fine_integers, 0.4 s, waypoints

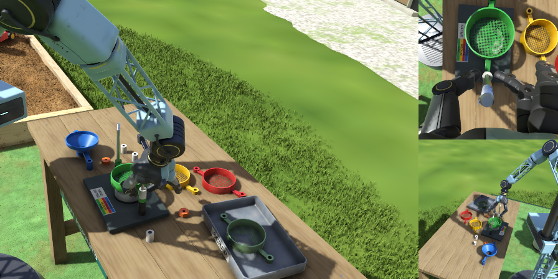R 487 363 872, -39 19 -90, 43 90 0, 28, tips 0 -28 175, 30 105 172, 0 23 177, -30 102 173. Base. Camera 1096 -392 1652, -41 75 -52, 83 54 12
48653,36312,87163,-5994,-26304,-1319,2781,0,-2803,17528,3034,10518,17168,0,2308,17697,-3034,10191,17307,0,0,0

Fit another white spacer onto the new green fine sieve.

48586,36377,89247,-5995,-26302,-1316,3311,0,-2975,17525,3034,12432,15702,0,2708,17797,-3034,12413,15723,0,0,-2
